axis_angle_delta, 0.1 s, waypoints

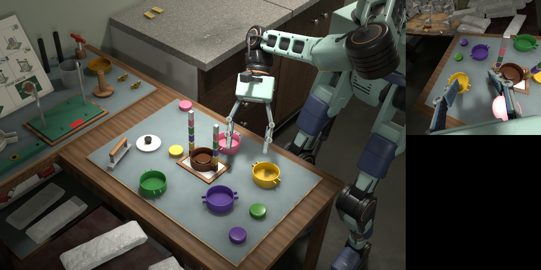R 469 -32 97, 52 42 -74, 62 -78 0, 83. Base. Camera 1164 635 955, -48 -59 -65, -78 63 0

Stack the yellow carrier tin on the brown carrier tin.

position: -1.3 3.5 -0.9; rotation: -0.23 0.19 0.95 12.5; gripper: 8.9
base: 0.0 0.0 0.0
